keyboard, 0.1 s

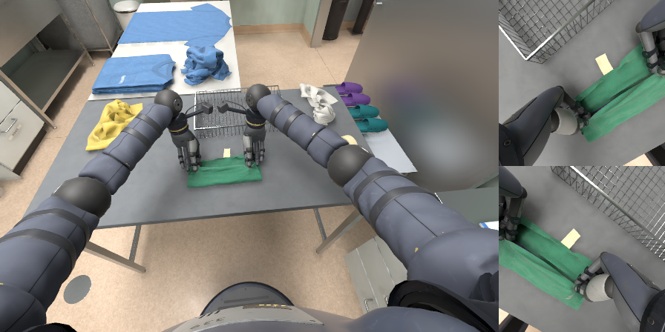R -1 574 425, 1 66 -75, -12 75 65, 0, tips 14 40 125, 20 51 126, 3 50 125, -13 48 122, -28 50 109. L -179 574 406, 15 66 -73, 1 -74 -67, 0, tips 14 -42 124, 24 -49 125, 3 -49 126, -13 -48 122, -28 -49 110. Base. Head -6 54. Camera 1437, 0 81 58, 100 0 0

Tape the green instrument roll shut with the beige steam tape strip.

R> z5 thumb 0 -10 1 index 1 8 1 middle 0 5 0 ring -1 6 1 little 1 6 0 L> z5 thumb -1 9 2 index 1 -8 2 middle 0 -6 1 ring -1 -6 1 little 1 -5 0
